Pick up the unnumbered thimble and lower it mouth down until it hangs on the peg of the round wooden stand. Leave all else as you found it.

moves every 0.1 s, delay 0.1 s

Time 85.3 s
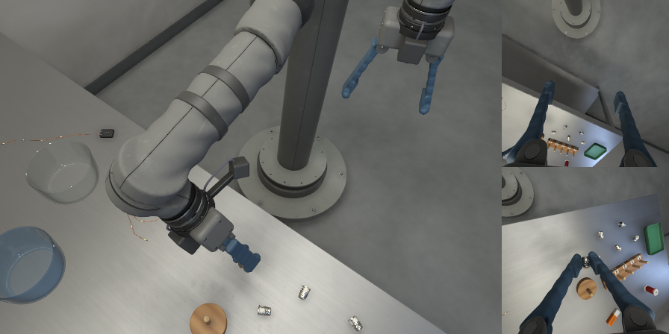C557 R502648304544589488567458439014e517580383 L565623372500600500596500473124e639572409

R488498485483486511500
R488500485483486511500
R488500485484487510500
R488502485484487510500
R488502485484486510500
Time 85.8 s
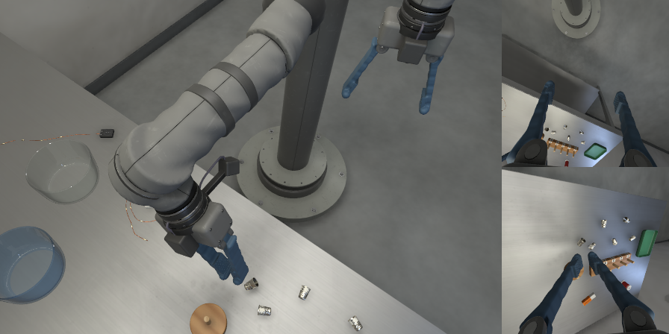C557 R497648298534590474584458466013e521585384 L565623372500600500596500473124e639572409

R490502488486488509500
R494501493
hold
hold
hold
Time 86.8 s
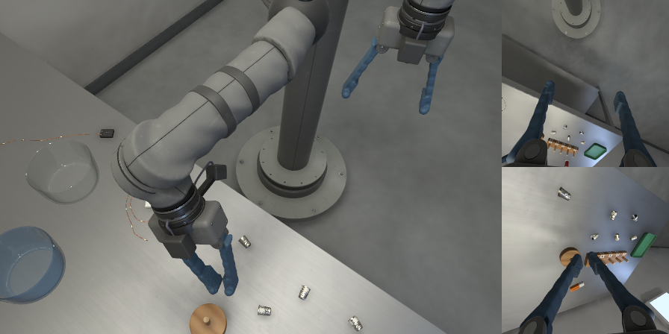C557 R494648294530589465591462483013e523588385 L565623372500600500596500473124e639572409

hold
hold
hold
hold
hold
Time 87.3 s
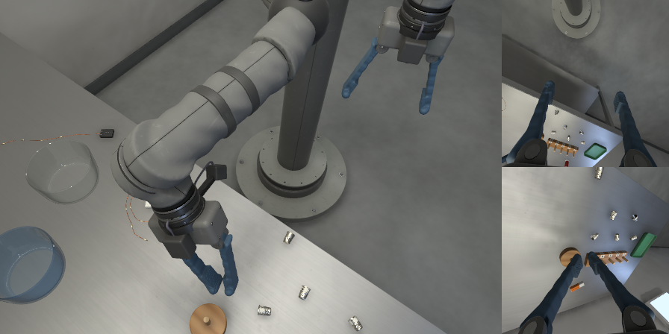C557 R494648294530589465591462483013e523588385 L565623372500600500596500473124e639572409

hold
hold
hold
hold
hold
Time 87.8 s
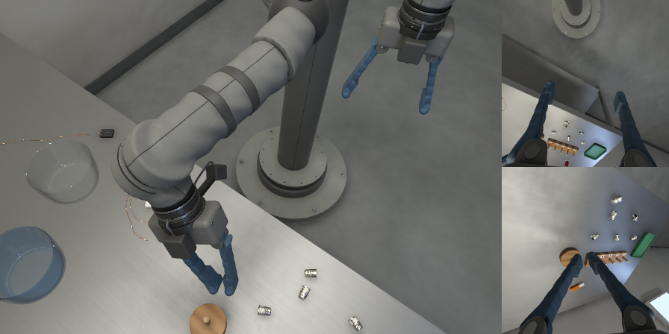C557 R494648294530589465591462483013e523588385 L565623372500600500596500473124e639572409

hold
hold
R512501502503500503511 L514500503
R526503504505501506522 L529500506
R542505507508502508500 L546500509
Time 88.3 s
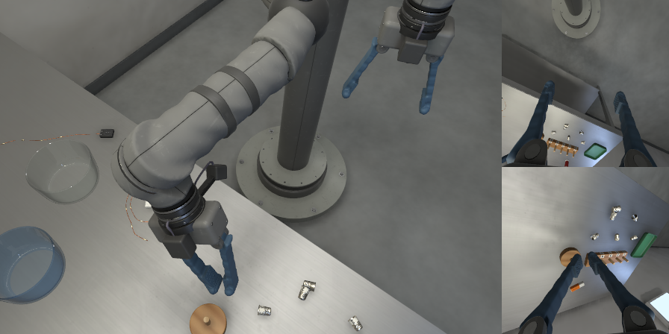C557 R495649294529590466592464482013e525588386 L568623373500600500596500473124e643572410

R550507509510503510500 L553500511e548504519
R552510510511504511500 L551500511e544505520
R554513510511504512500 L543500509e536505518
R552519510512504512500 L527500505
R548523509512503512500
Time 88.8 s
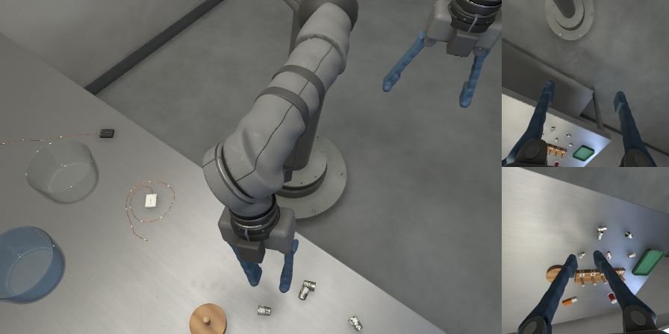C557 R517653298512597479595482473035e537590391 L588623377499600499596500473124e661574418

R537526507511503511500
R525525505509503509500 L500500500
R513518503506502506500
hold
hold
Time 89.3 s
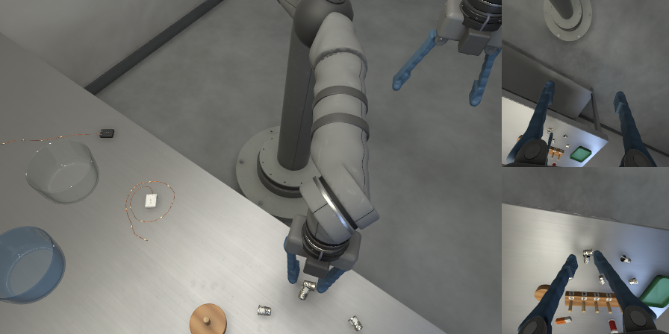C557 R530663301497600493595501468035e532592389 L590623377500600500596500473124e661574418

hold
hold
R500500500
hold
R501503500500502499500
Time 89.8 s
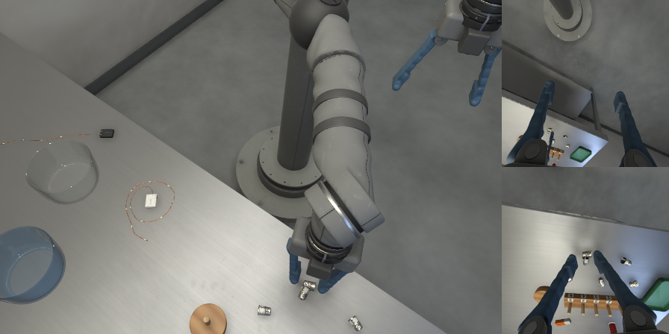C557 R531663301497600493595500468035e532592389 L590623377500600500596500473124e661574418

R501506500500505499500
R501512500500509500500
R501515500500511500500
R501515500500510500500
R500511500500508500500
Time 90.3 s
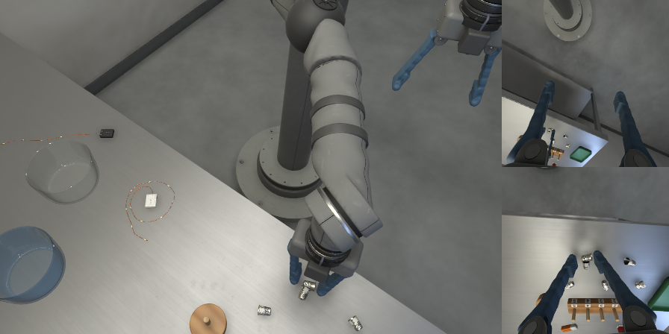C557 R531667301497600494590500457035e530594388 L590623377500600500596500473124e661574418

R500508500500505500500
R500505500
R500503499
hold
hold
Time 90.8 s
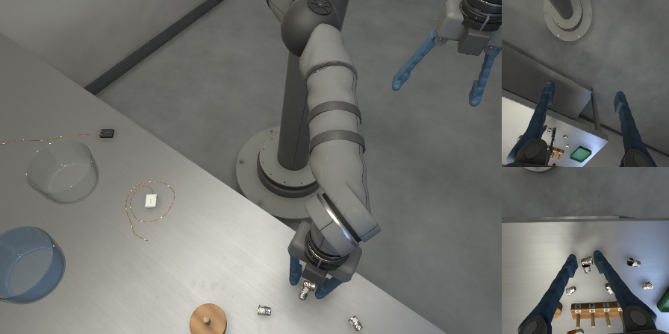C557 R531670301497600494588500453035e528595388 L590623377500600500596500473124e661574418

R500500500500500500486
hold
hold
hold
R500500500500500500497
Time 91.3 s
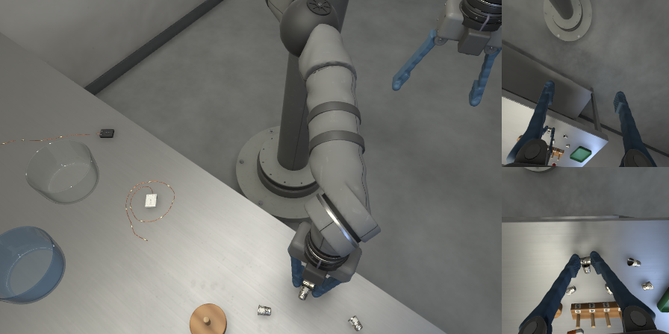C557 R531670301497600494588500453022e528595388 L590623377500600500596500473124e661574418

hold
hold
R501497502500500500496
R502493505500500500508
R501487509500497500500
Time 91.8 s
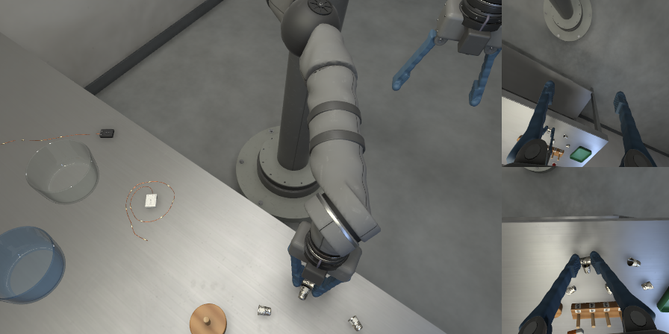C557 R531669301497600494588500453022e530595388 L590623377500600500596500473124e661574418

R496483512500493500500
R477483516500489500500
R459487519500486500500
R449498520501483501500
R451508518501482501500
